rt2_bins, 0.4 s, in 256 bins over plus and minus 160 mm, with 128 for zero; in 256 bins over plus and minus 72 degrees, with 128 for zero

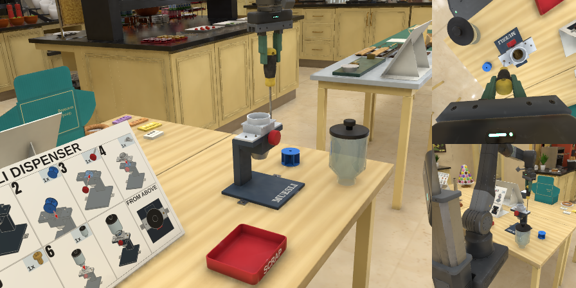R 566 -102 1119, 0 0 -100, 65 76 0, 31. Base. Camera 281 1008 1325, 35 -86 -36, -93 -36 -6

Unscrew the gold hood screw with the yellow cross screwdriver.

0 129 127 133 128 128 147 254 128 128 128
